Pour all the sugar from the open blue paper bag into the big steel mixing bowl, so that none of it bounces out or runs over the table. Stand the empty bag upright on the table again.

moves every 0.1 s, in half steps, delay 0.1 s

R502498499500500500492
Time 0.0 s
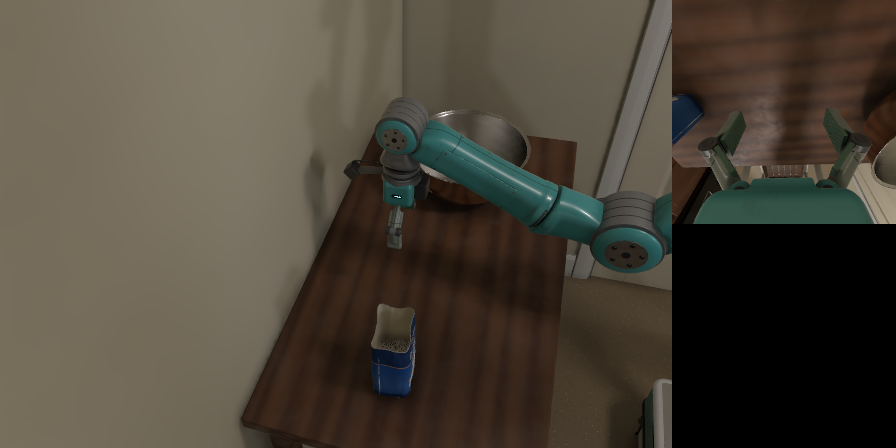C545 R516712455500600500531500595096

R496500495499504503500
R485506491495510504500
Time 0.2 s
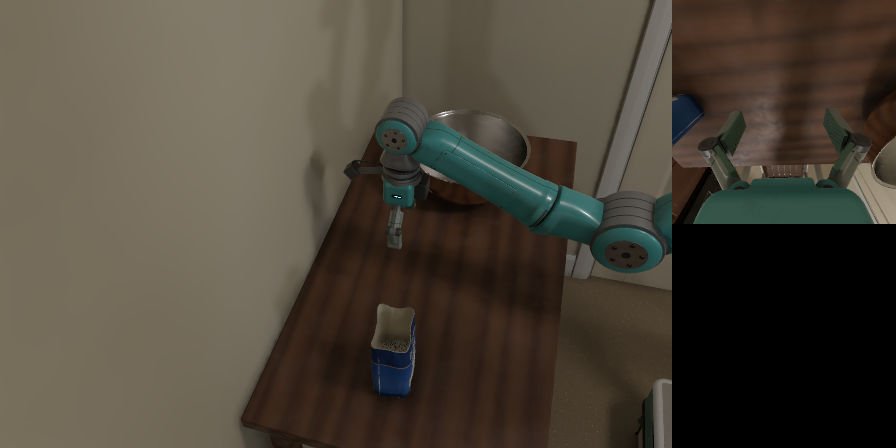C545 R515712455500600500531500595096

R478510484492516508500
R471510478489520509500
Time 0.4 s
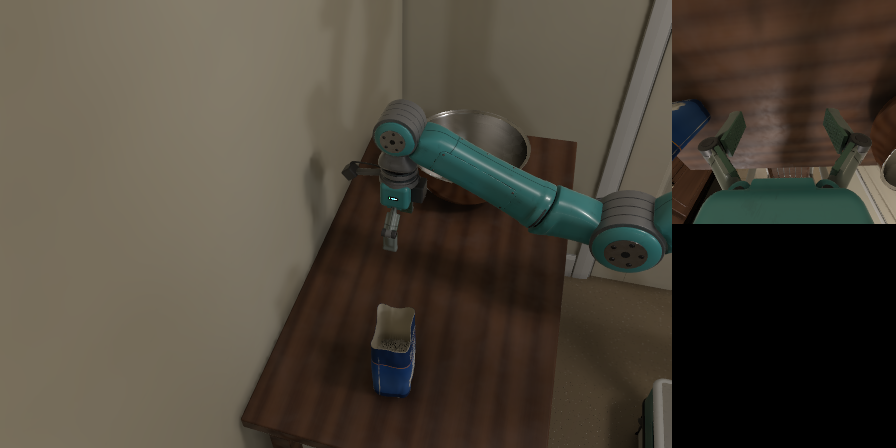C545 R512714453497600497537504593091

R470508471486526508500
R472500466483530507500
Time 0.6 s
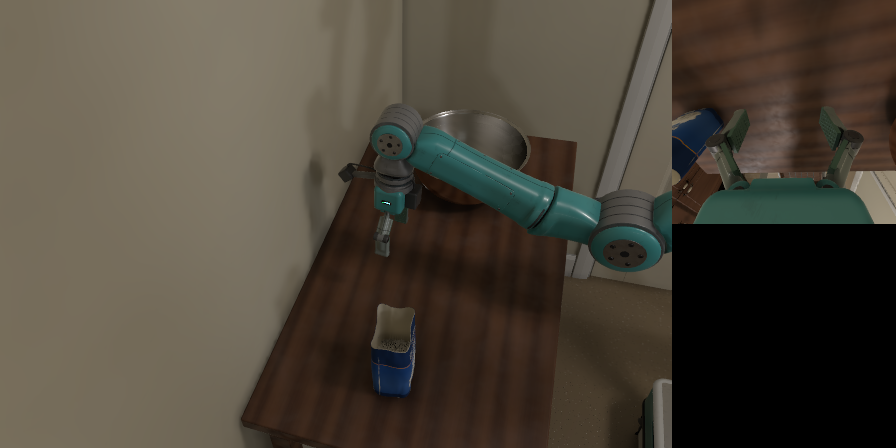C545 R509715450494600492546510588088

R477494462481530506500
R481488460479530502500
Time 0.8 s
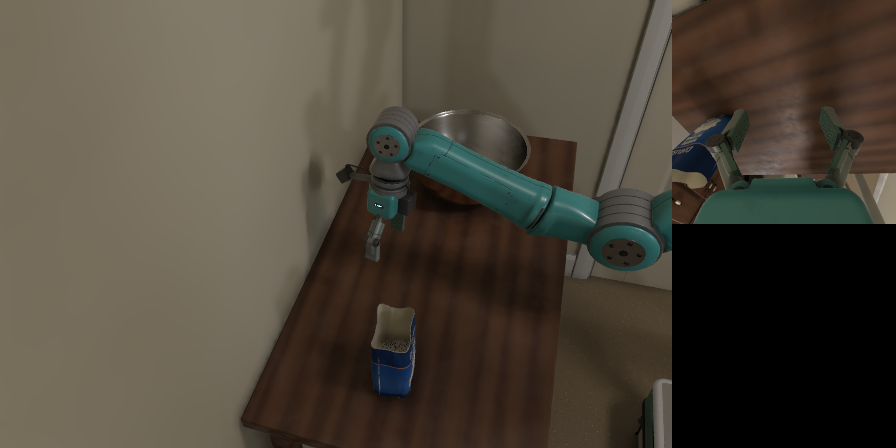C545 R506715446491599486556517581088

R484484459478530501500
R486480458478530499500
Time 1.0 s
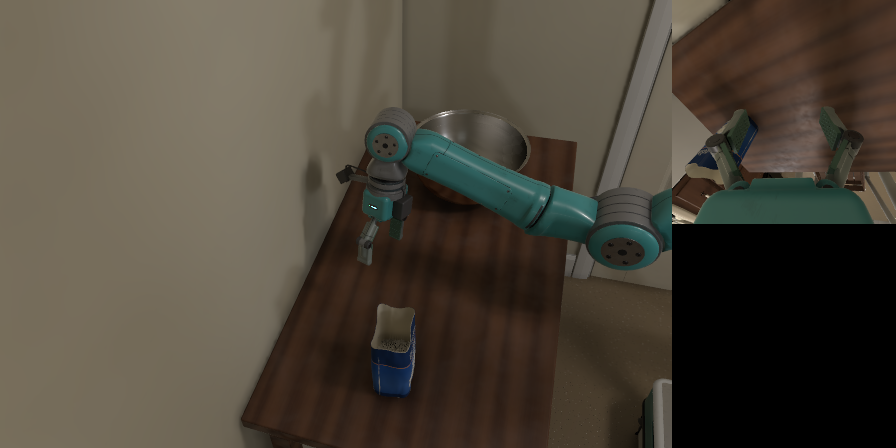C545 R504714443489598481562521575088

R491476458480528498500
R493474457479528496500
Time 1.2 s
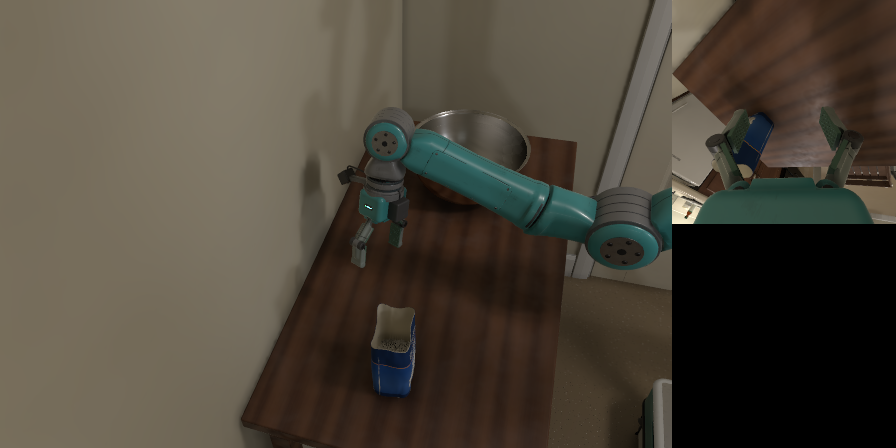C545 R503711437487596474572527563088

R493472457476528495500
R493470457476528495500
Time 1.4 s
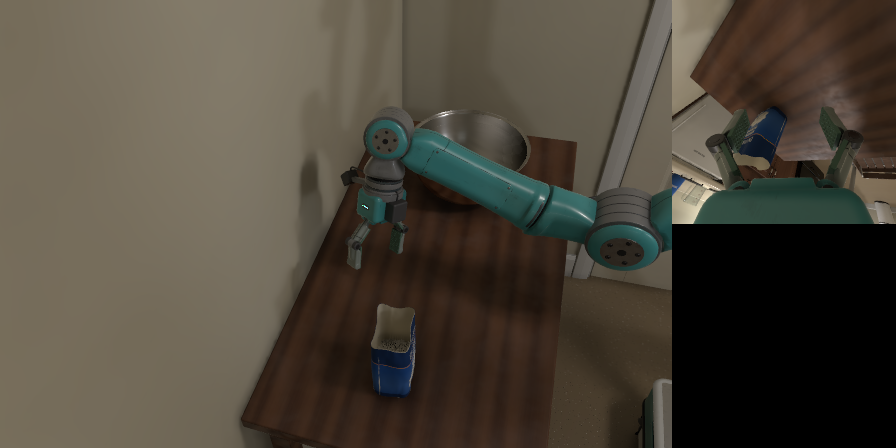C545 R502709432486593467579531553088

R494470457478528494500
R496470456477526492500
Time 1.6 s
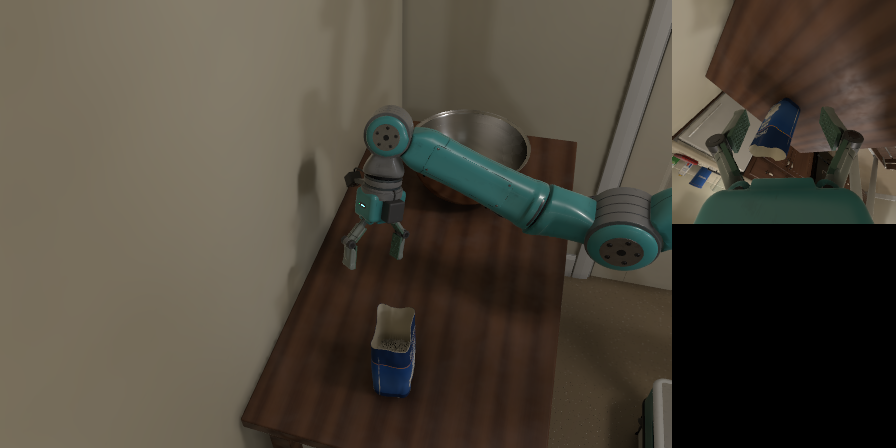C545 R501706428484591461585533541088

R497468458477526492500
R498468460476526491500
